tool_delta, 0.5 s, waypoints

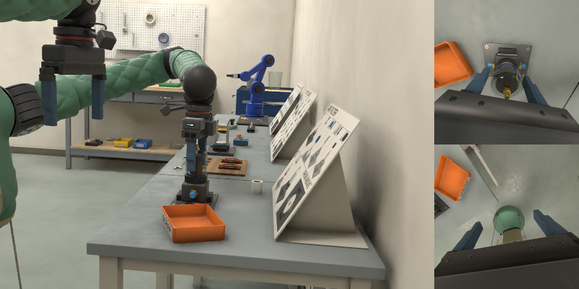R -247 105 825, 0 100 0, -41 0 -91, 110. L -42 260 1173, 0 100 0, 28 0 96, 71. Camera 1166, 1 17 98, 100 -5 0

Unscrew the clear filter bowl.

R500500500 L500500503500500501463
